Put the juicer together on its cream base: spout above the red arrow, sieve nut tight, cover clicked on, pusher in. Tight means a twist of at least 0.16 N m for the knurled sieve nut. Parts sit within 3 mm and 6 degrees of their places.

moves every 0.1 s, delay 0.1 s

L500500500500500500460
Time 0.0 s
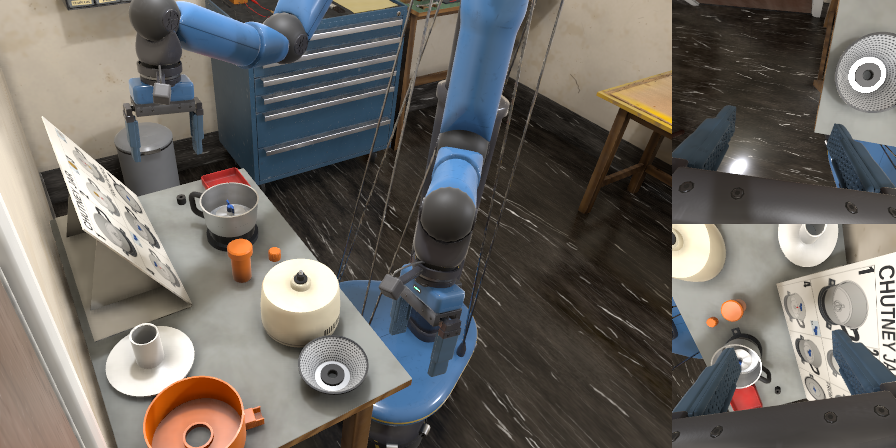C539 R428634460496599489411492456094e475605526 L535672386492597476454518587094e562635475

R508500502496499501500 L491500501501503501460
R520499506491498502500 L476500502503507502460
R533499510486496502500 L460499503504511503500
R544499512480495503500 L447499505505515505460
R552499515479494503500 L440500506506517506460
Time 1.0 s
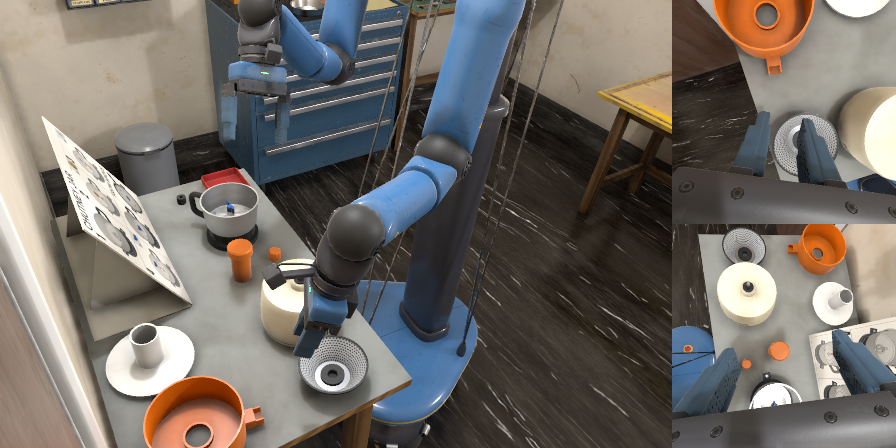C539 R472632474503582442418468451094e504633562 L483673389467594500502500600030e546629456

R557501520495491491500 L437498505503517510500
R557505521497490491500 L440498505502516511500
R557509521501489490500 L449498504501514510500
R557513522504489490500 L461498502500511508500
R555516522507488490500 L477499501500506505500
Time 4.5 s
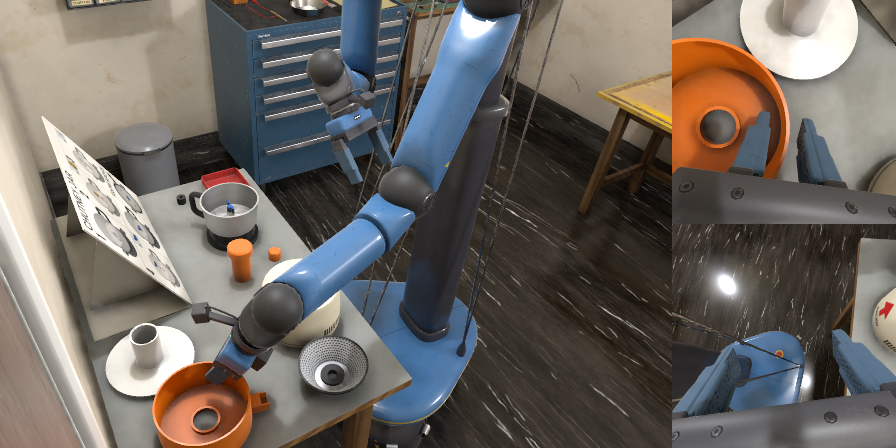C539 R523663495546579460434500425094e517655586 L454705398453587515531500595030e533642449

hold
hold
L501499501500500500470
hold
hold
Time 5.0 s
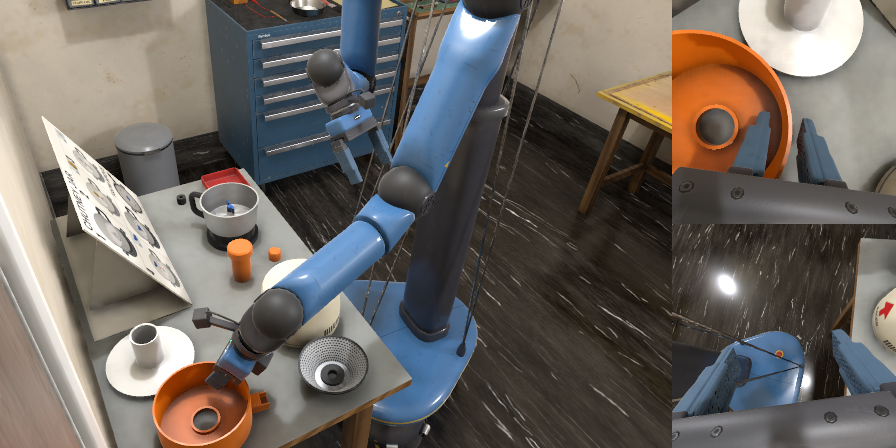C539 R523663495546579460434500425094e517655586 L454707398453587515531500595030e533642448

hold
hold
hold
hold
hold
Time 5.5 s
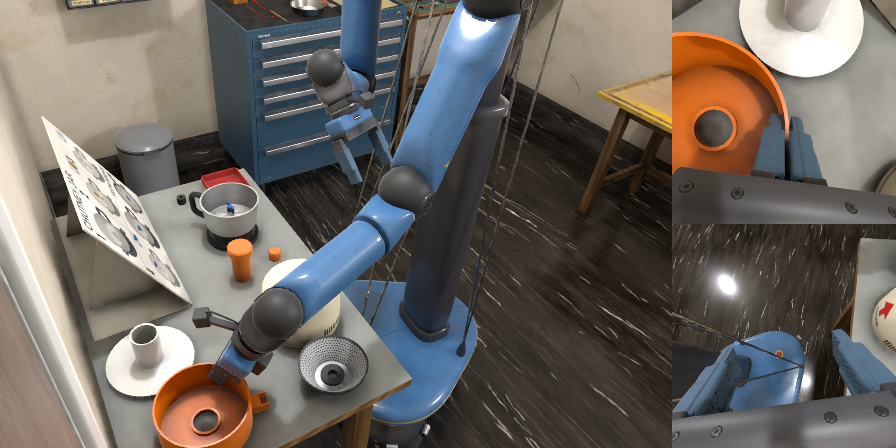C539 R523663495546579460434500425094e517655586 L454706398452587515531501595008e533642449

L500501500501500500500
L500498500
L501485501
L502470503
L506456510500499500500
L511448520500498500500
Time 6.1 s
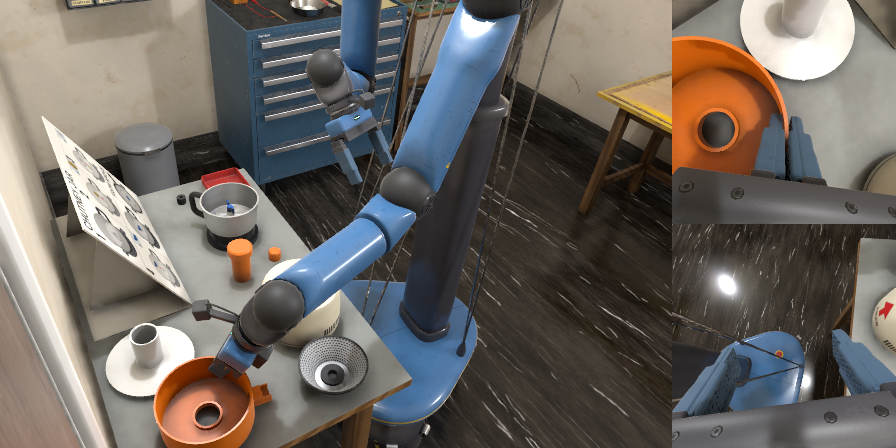C539 R523663495546579460434500425094e517655586 L454698399452587515530500595008e536644451

L515445526500497500500
L517446529500497500500
L520451533500498500500
L522458538500498500500
L526471545500498500500
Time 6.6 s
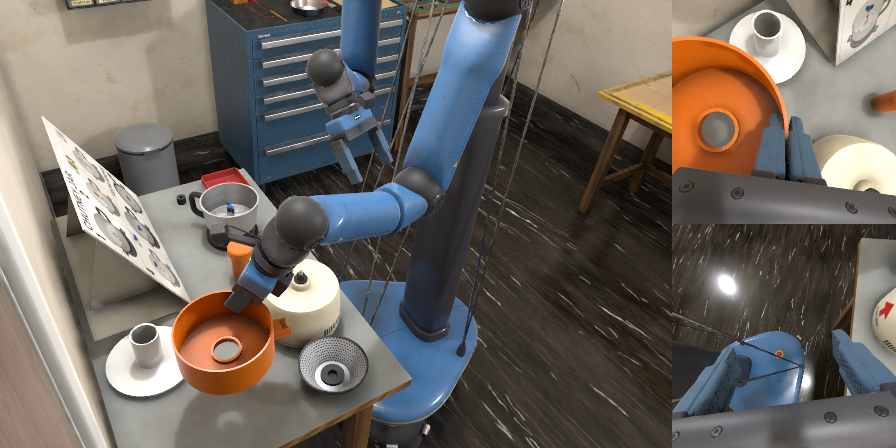C539 R523663495546579460434500425094e517655586 L462672412452587512525501597008e542649460

L530484550500498500500
L532495554501498500500
L532502554501498501500
L531508553500498501500
L529511549500498500500
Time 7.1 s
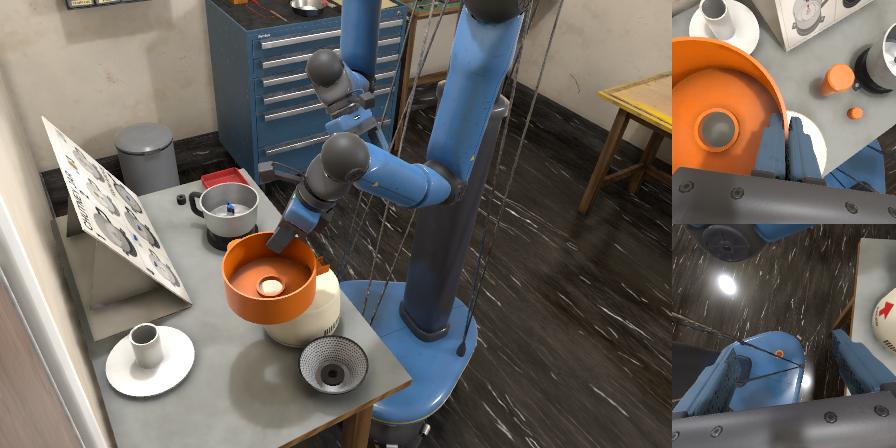C539 R523663495546579460434500425094e517655586 L479665442451587509520501598008e564655484

L523512537500498500500
L515513524
L507509512
hold
hold
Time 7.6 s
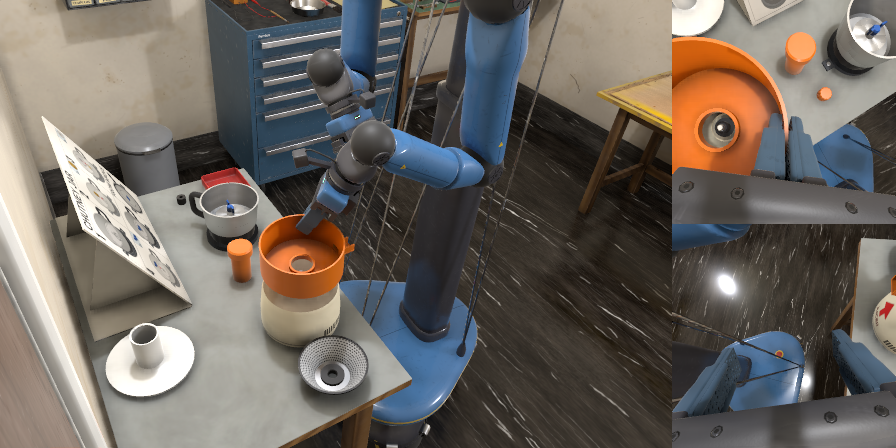C539 R523663495546579460434500425094e517655586 L488671457450587508518501598008e577654493

hold
L500511499497501499500
L501522499495503499500
L501521499
L500515499498501500500
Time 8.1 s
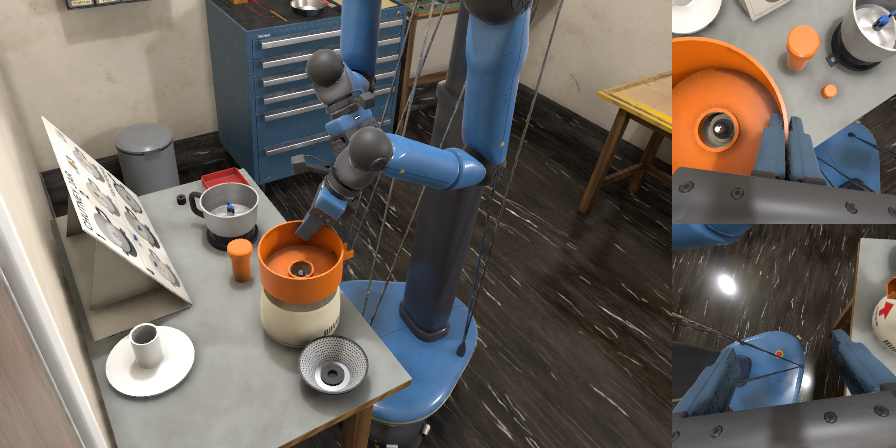C539 R523663495546579460434500425094e517655586 L488676457452587506520504598008e579653493

L500512500
L500510500
L500506500
hold
hold
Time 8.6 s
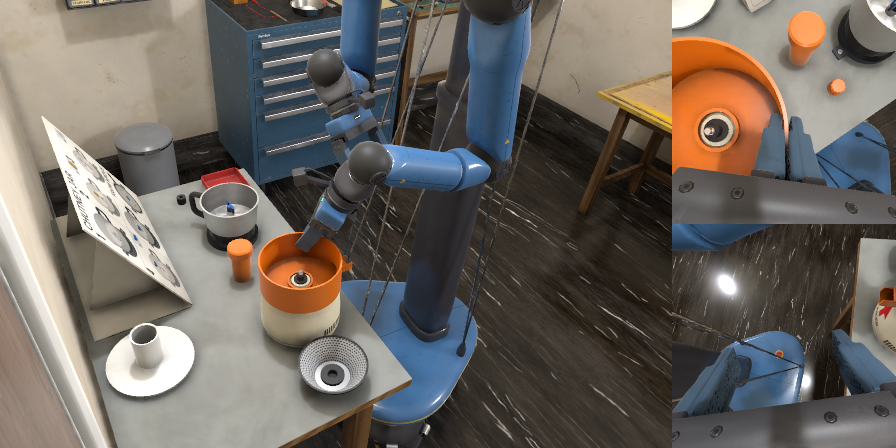C539 R523663495546579460434500425094e517655586 L488682457451587505521506598008e581653495

hold
L500500500500500500500
hold
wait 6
L500500500500500500519
hold
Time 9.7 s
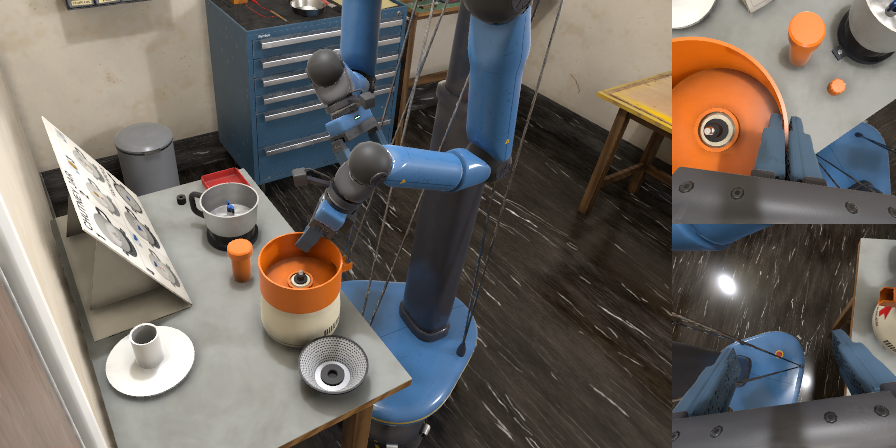C539 R523663495546579460434500425094e517655586 L488682457451587505521506598008e581653495

hold
hold
hold
hold
L500496500
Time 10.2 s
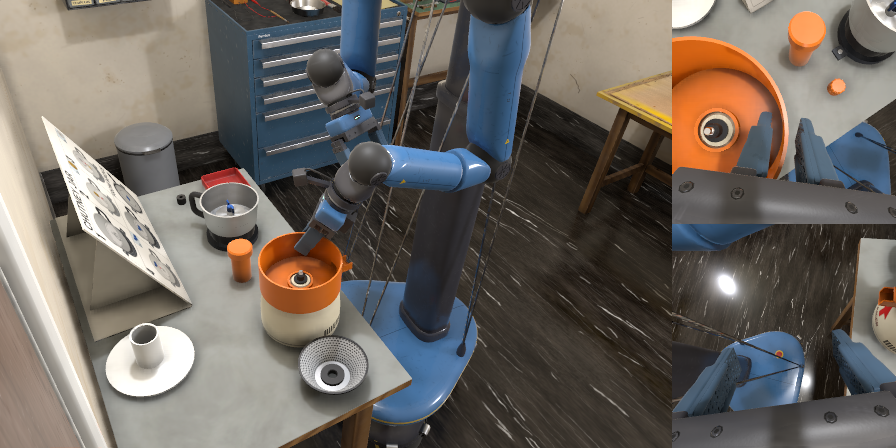C539 R523663495546579460434500425094e517655586 L488682457451587505521506598027e581653495

L500484500500500499500
L500471498500499499523
L501459492499498501500
L502451484498495504500
L505452470497491507500
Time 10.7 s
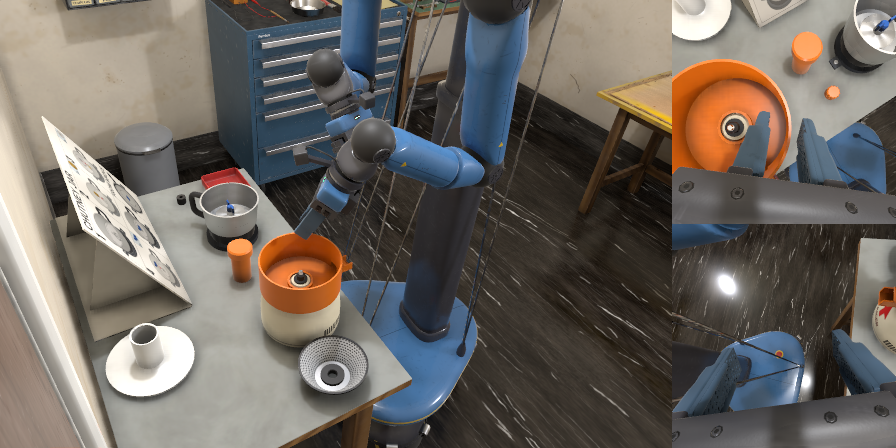C539 R523663495546579460434500425094e517655586 L488664453449586502517508598045e575654492

L507458457496489509500
L509468447496488508500
L511477442497489505500
L513488439498490502500
L514498438499490499500
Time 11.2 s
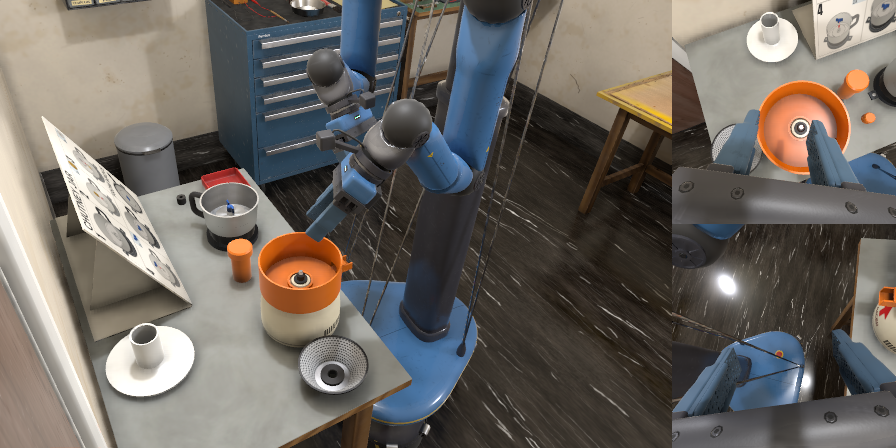C539 R523663495546579460434500425094e517655586 L494648425441579486496514599050e563655483

L513510442500490498500
L512522450502491497500
L509539466503491497500
L505553481504491497500
L503561493506492496500
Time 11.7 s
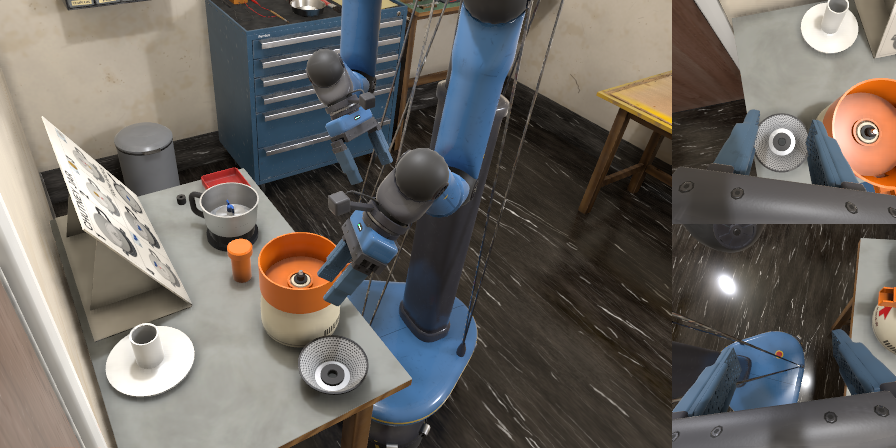C539 R523663495546579460434500425094e517655586 L500664403447583481480510597050e561655477

L502562499506493496500
L502562501506493496500
L502559502505493496500
L502548502504495497500
L501533502503496498500
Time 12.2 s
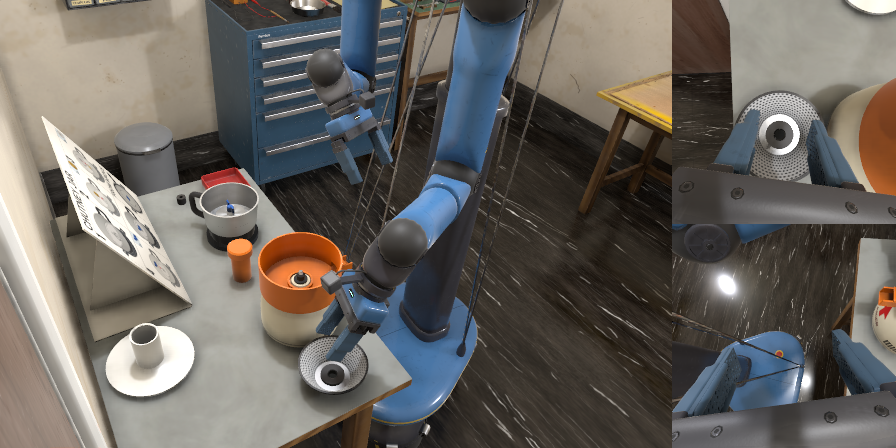C539 R523663495546579460434500425094e517655586 L501695402455588484469501595050e563655482

L501516501
hold
hold
hold
L500513500
L500524501
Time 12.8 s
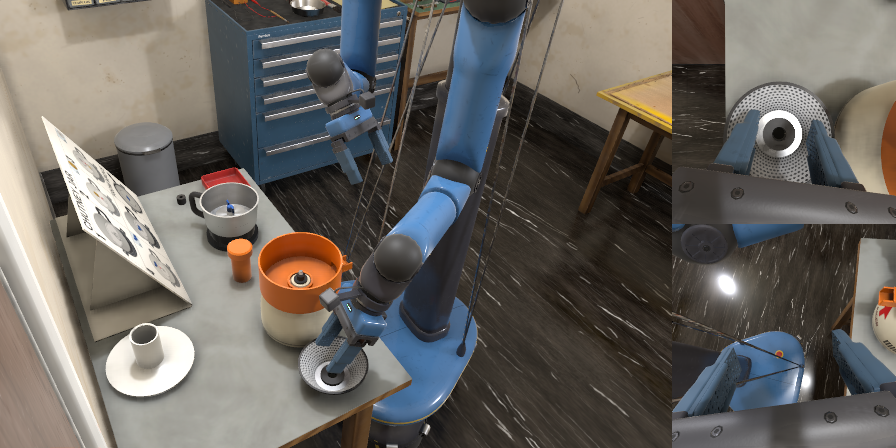C539 R523663495546579460434500425094e517655586 L501699403456588484467500594050e564655483

L501525501
L501521500
L500517500
L500511500
L500505500
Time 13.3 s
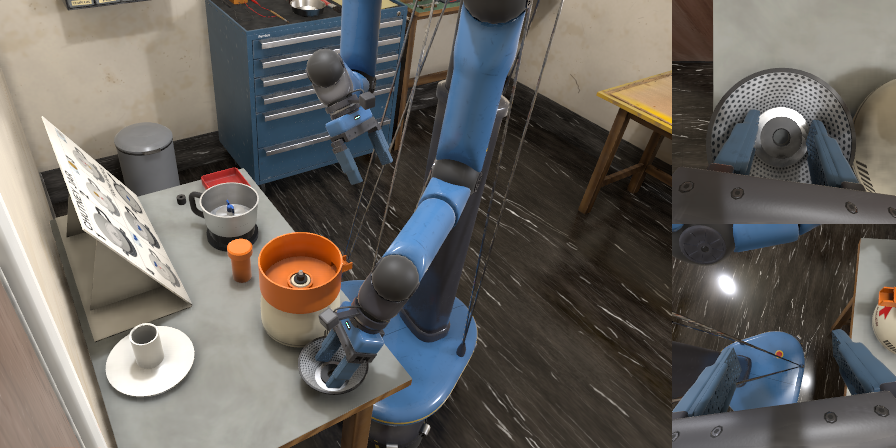C539 R523663495546579460434500425094e517655586 L501711403456588484467500594049e564655483

L501505501500500500492
hold
hold
hold
L500503500501500500492
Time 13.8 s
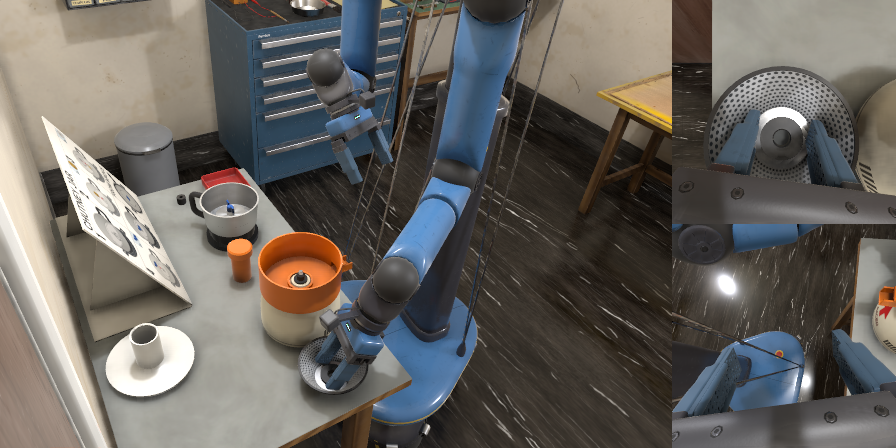C539 R523663495546579460434500425094e517655586 L501711403455588484467500594043e564655483

hold
L500501500500500499492
hold
hold
L500501500
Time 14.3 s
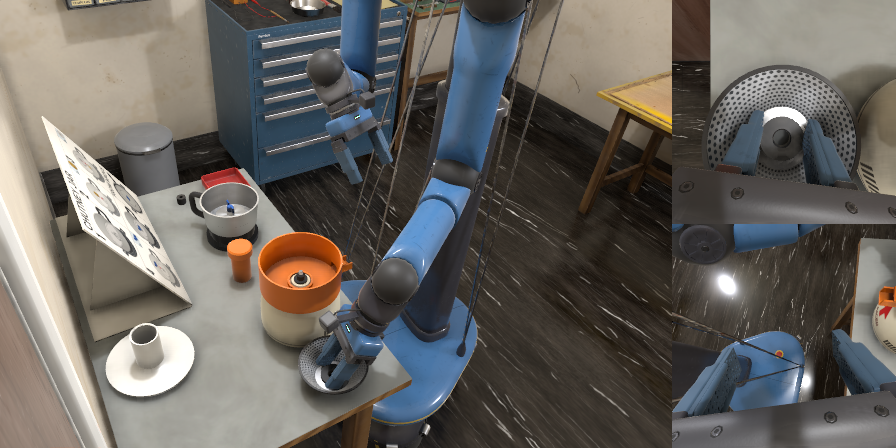C539 R523663495546579460434500425094e517655586 L501712403456588484467500594042e564655483

L500501500500500500500
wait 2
L500488500
L500473500
L499458500500501500500
L500448500500502500500
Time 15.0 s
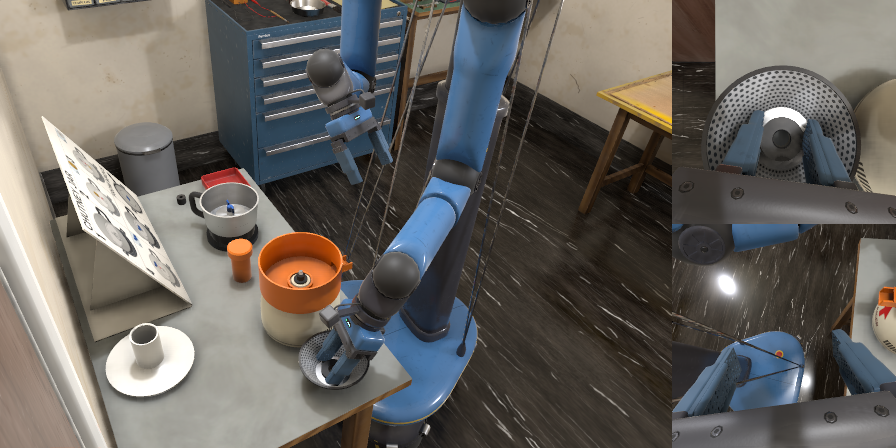C539 R523663495546579460434500425094e517655586 L501706403456588484467500594041e564655483

L500443500500502500500
L500442501500503500500
L498442502501503500500
L496445506501503500500
L491454517500503500500
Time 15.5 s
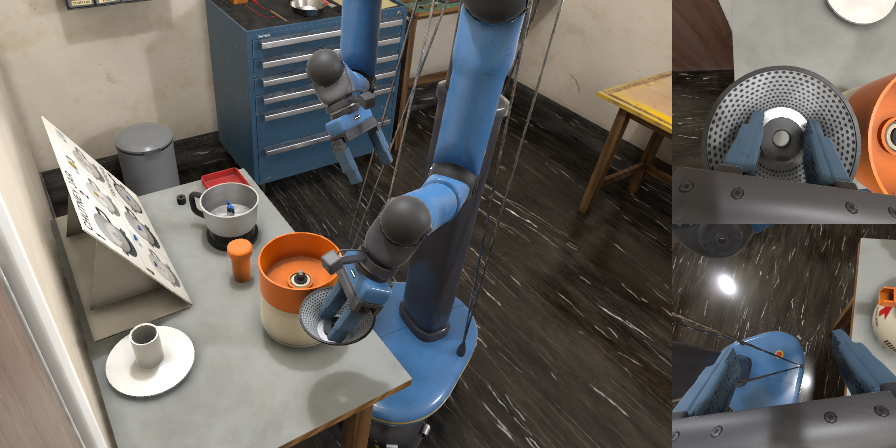C539 R523663495546579460434500425094e517655586 L501674404455588486471500596041e560655476

L486465529500503500500
L480481541501503500500
L476495549501503500500
L476504550500503501500
L478509546500503501500
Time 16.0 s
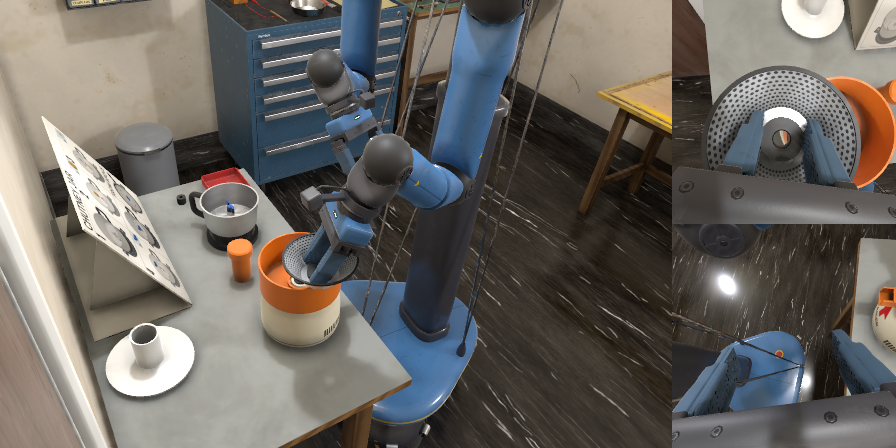C539 R523663495546579460434500425094e517655586 L491662423455589489476500597041e562655481

L484512535500503501500
L490513522
L495508510501501500500
L499503503
hold
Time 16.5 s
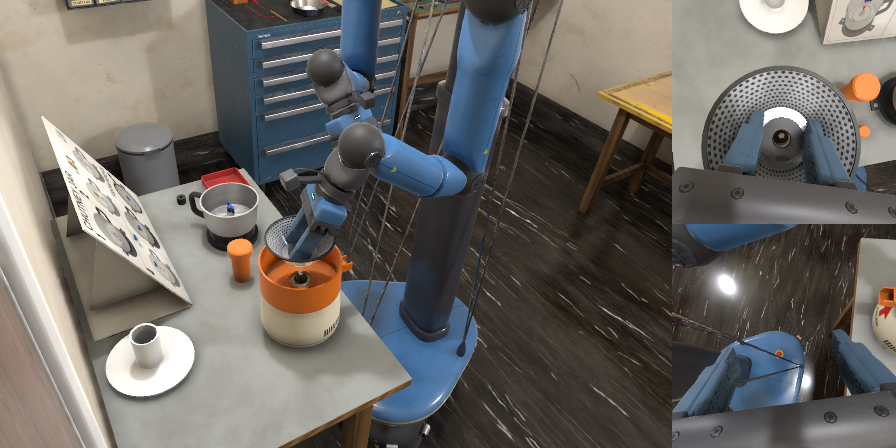C539 R523663495546579460434500425094e517655586 L484667437454588490479500598041e566655485

hold
L500512502
L501525503
L502525503
L502519502
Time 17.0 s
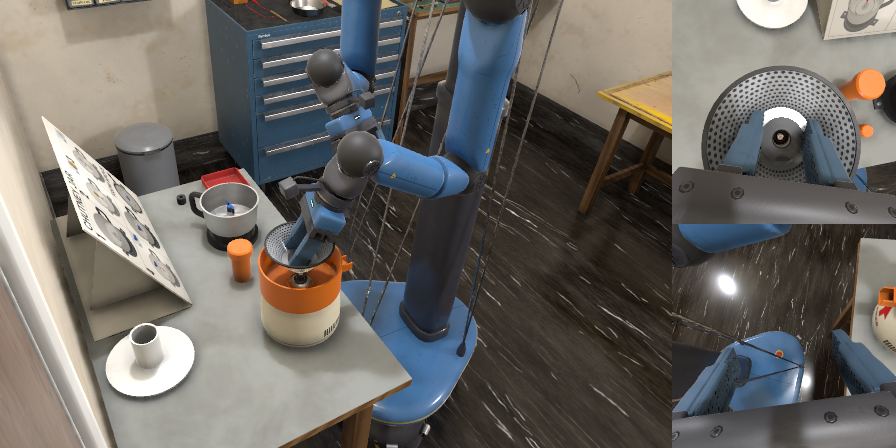C539 R523663495546579460434500425094e517655586 L484673437454589491479500598041e568655487

L501514500
L500512500
L500511500
L500510500
L500505500
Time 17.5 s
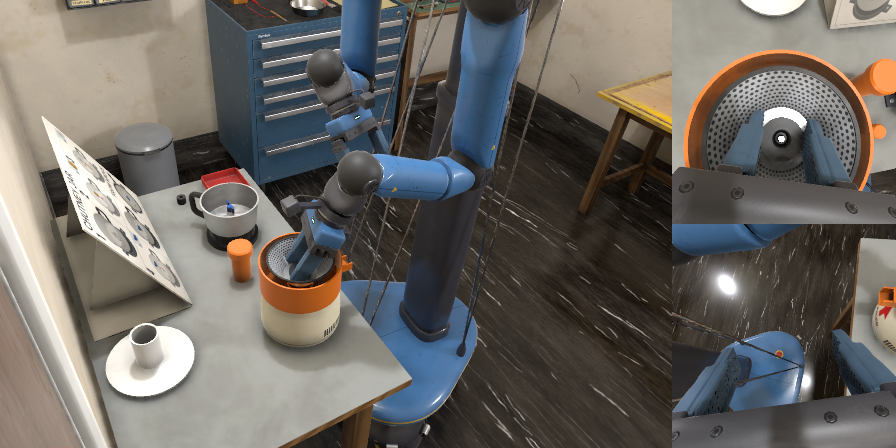C539 R523663495546579460434500425094e517655586 L485682438454589491479500598041e572655490

hold
hold
L500500500500500501510
L500500500500500501503
R494505499499495503460 L500495500500500500500
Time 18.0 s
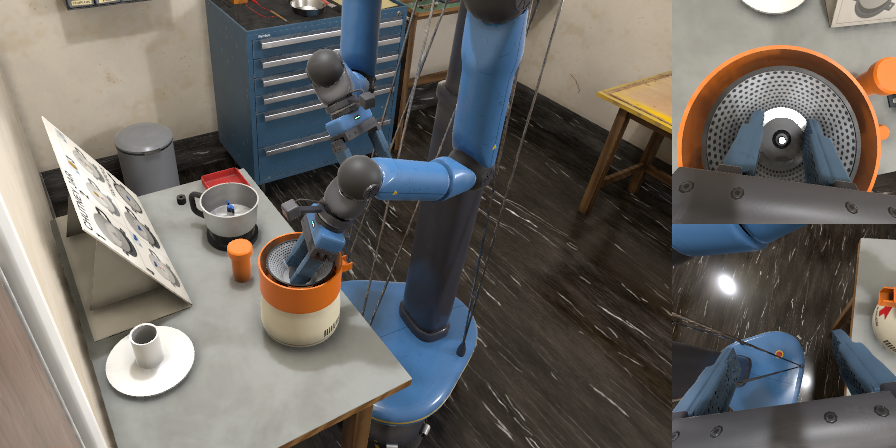C539 R523663495546579460434500425094e517655586 L485683438454588490479500598041e572654490

R483514496497486511460 L500485500
R471525493496477518460 L500474500
R461533491495468523500 L500465499
R455537490496463526462 L504465492500498500500
R452538490497460526500 L511472482500495500500
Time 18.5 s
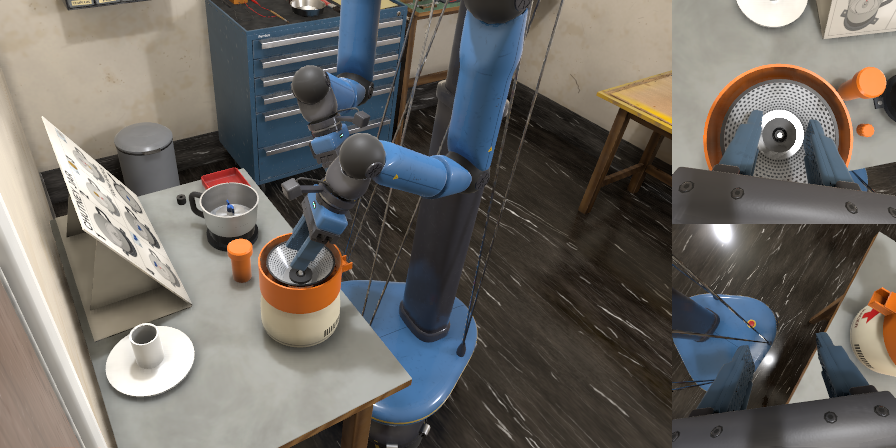C539 R506678491533590472481478404054e514655576 L486669436454588490478500598044e568655487

R452538490499458524500 L519480470500492500500
R452538490501457523500 L525486459500489500500
R453538490503456521500 L529491452499488500500
R454537490506457518500 L531496449499488500500
R459531491506462515500 L531504450499487500500
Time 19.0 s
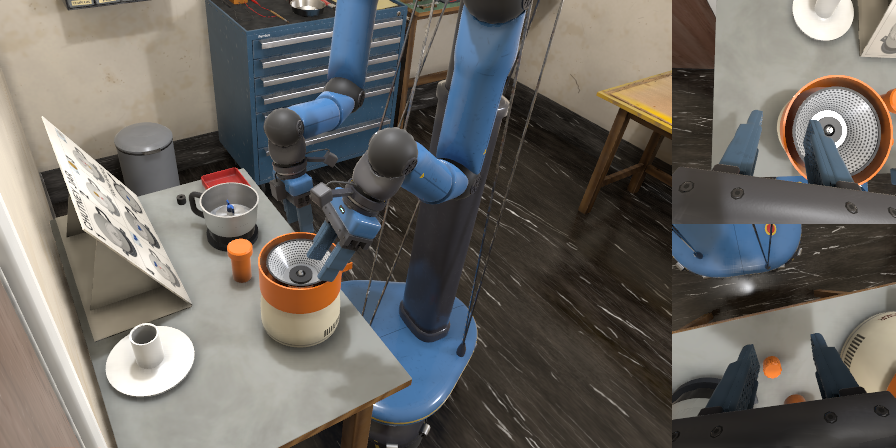C539 R483697486513599491557485419047e508653564 L498662417456588482462500592044e563655483

R469523493505471511500 L529515452499486501500
R481514496504482507500 L527525456498486502500
R492505498501492504500 L525532461498486502500
L520531469498487502500
L514525478498490501500
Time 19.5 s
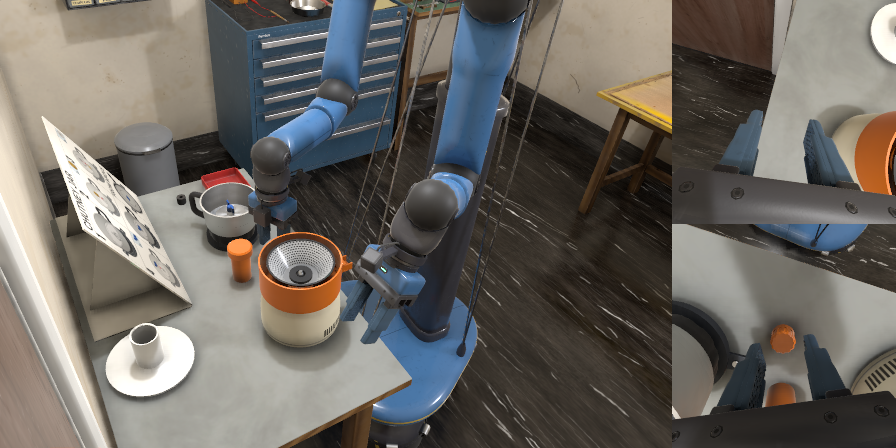C539 R471706483500600500584500446040e504651555 L514674392459586469438500579044e563655480

L509517487499494501500
hold
L501502499
hold
hold
R500508501
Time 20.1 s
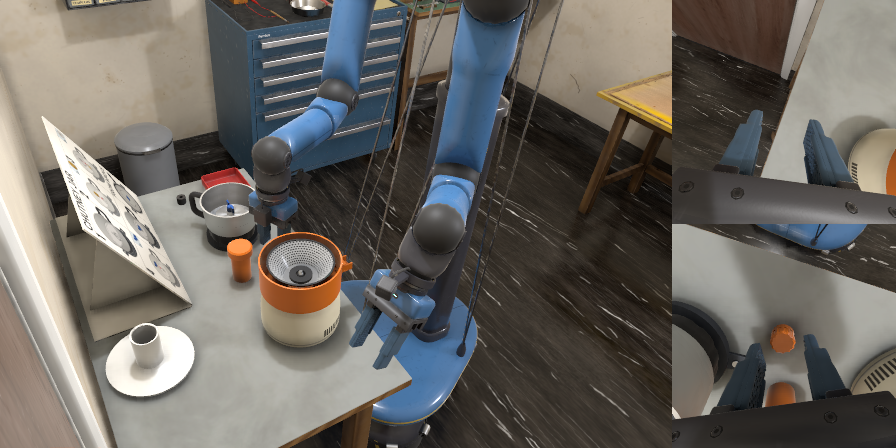C539 R471706483500600500584500446040e504651556 L516679389460585466434500575044e563655481

R499517502
R499518502
R500513501
R500507500
hold
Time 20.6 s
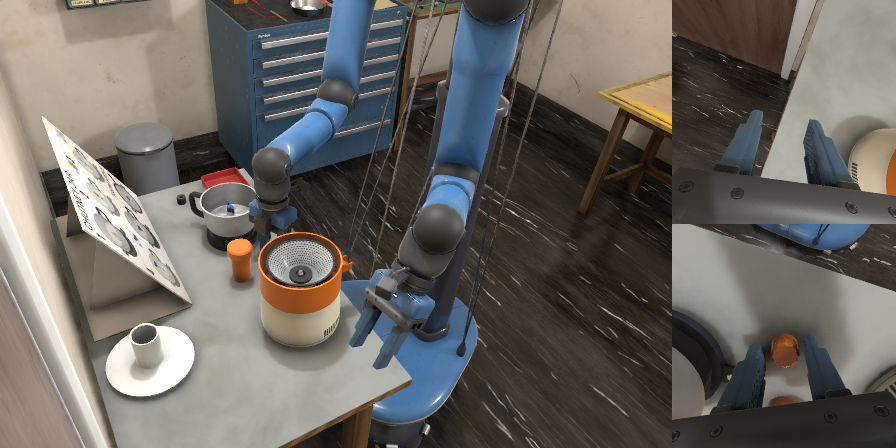C539 R471712483500600500584500446040e504651556 L516679389460585466434500575044e563655481

hold
R500500500500500500477
hold
hold
hold
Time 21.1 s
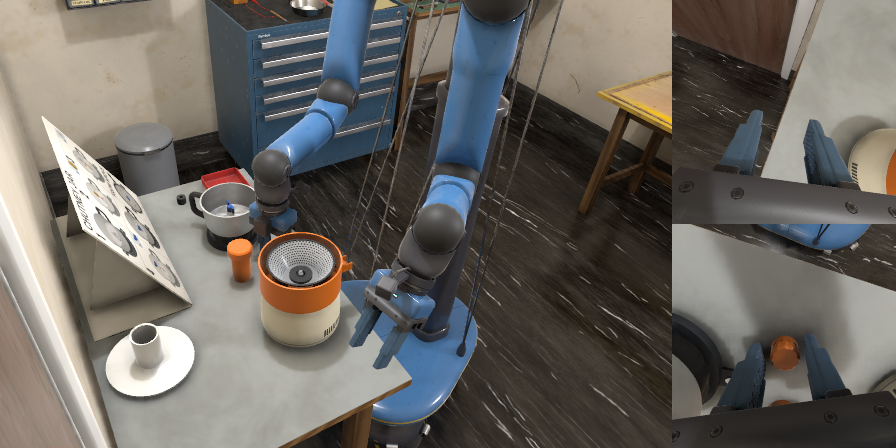C539 R471713483500600500584500446037e504651556 L516679389460585466434500575044e563655481

hold
hold
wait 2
R501485499500499500500
R501471498500495500500
R501466496498483501500
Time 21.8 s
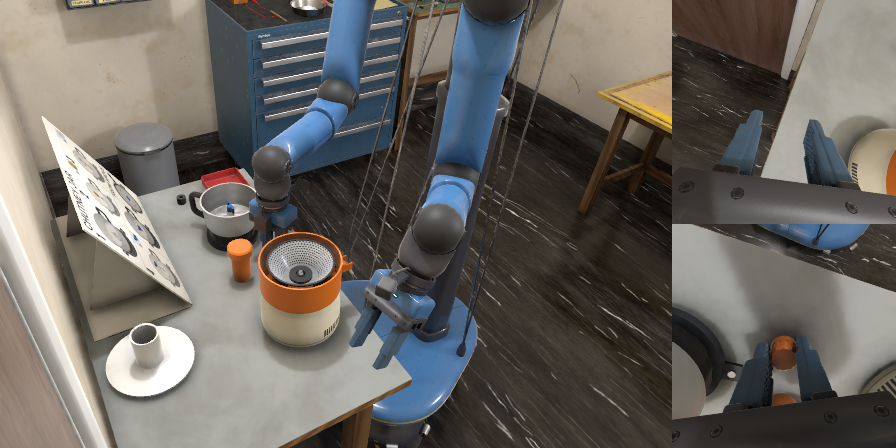C539 R471709483500600499585500447027e504651556 L516679389460585466434500575044e563655481

R502466492496471502500
R503466489495462503500
R503465487495456505500
R504465487495454506500
R504465487495454507500
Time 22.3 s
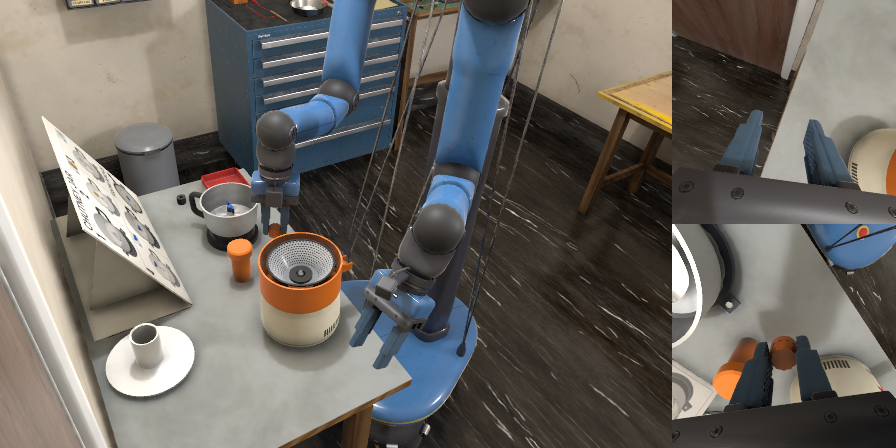C539 R473688477497599489598505518027e505651555 L516679389460585466434500575044e563655481

R503465487496455509500
R503465487496455510500
R504466486497454511500
R504468485497455512500
R506473481498455512500
